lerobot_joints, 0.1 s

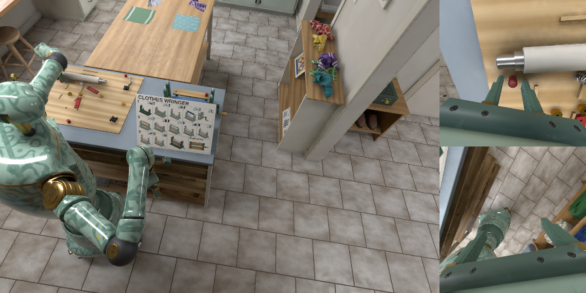R joints 125 76 -92 128 160 -134 104, 341 -331 273, 0 0 -100, 0 -100 0, 110. L joints 100 45 115 61 -83 -80 -50, 240 750 33, -1 0 -100, 48 -88 0, 36. Torso joints 328. Base. Camera 256 -785 1219, 38 39 -84, 80 -59 9
{"right_j1.pos": 124.8, "right_j2.pos": 76.2, "right_j3.pos": -91.7, "right_j4.pos": 127.7, "right_j5.pos": 159.9, "right_j6.pos": -133.5, "right_j7.pos": 103.5, "right_grip.pos": 100, "left_j1.pos": 99.6, "left_j2.pos": 44.7, "left_j3.pos": 115.2, "left_j4.pos": 60.6, "left_j5.pos": -83.1, "left_j6.pos": -80.0, "left_j7.pos": -50.1, "left_grip.pos": 33, "t1.pos": 328.4, "forward.pos": 0.0, "left.pos": 0.0, "turn_left.pos": 0.0}

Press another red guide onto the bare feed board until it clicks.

{"right_j1.pos": 124.8, "right_j2.pos": 76.2, "right_j3.pos": -91.8, "right_j4.pos": 127.7, "right_j5.pos": 159.9, "right_j6.pos": -133.5, "right_j7.pos": 103.5, "right_grip.pos": 100, "left_j1.pos": 98.4, "left_j2.pos": 44.9, "left_j3.pos": 116.1, "left_j4.pos": 60.0, "left_j5.pos": -82.8, "left_j6.pos": -79.4, "left_j7.pos": -50.2, "left_grip.pos": 33, "t1.pos": 328.4, "forward.pos": 0.0, "left.pos": 0.0, "turn_left.pos": 0.0}
